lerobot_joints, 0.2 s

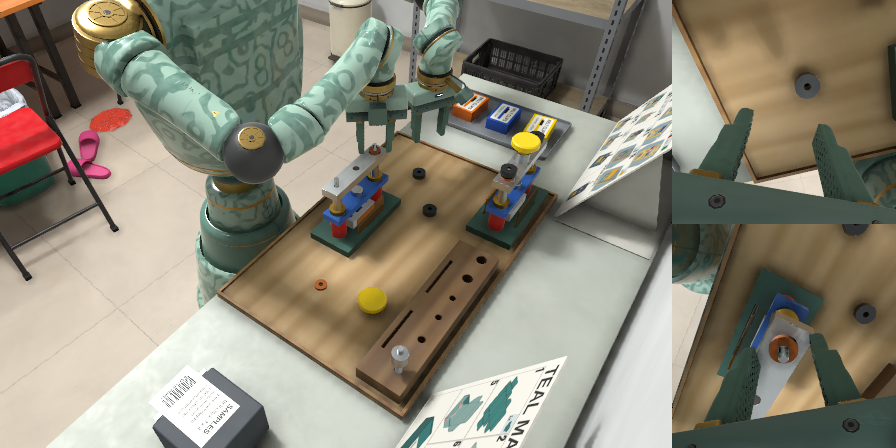R joints 76 5 -76 99 119 -131 7, 387 43 167, 0 0 -100, 77 64 0, 42. L joints 65 46 -70 115 110 -119 74, 417 204 115, 0 0 -100, -50 -87 0, 50. Torso joints 355. Base. Camera 870 -676 822, -45 54 -71, 79 61 -4
{"right_j1.pos": 76.1, "right_j2.pos": 4.6, "right_j3.pos": -76.4, "right_j4.pos": 98.6, "right_j5.pos": 119.2, "right_j6.pos": -131.1, "right_j7.pos": 7.3, "right_grip.pos": 38, "left_j1.pos": 65.2, "left_j2.pos": 46.4, "left_j3.pos": -69.5, "left_j4.pos": 115.1, "left_j5.pos": 110.0, "left_j6.pos": -118.7, "left_j7.pos": 74.0, "left_grip.pos": 46, "t1.pos": 355.0, "forward.pos": 0.0, "left.pos": 0.0, "turn_left.pos": 0.0}

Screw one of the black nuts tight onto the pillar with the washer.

{"right_j1.pos": 78.2, "right_j2.pos": 6.6, "right_j3.pos": -74.4, "right_j4.pos": 98.1, "right_j5.pos": 122.7, "right_j6.pos": -133.0, "right_j7.pos": 7.1, "right_grip.pos": 38, "left_j1.pos": 63.7, "left_j2.pos": 44.4, "left_j3.pos": -70.0, "left_j4.pos": 113.8, "left_j5.pos": 107.5, "left_j6.pos": -117.8, "left_j7.pos": 74.1, "left_grip.pos": 46, "t1.pos": 355.7, "forward.pos": 0.2, "left.pos": -0.2, "turn_left.pos": 0.0}
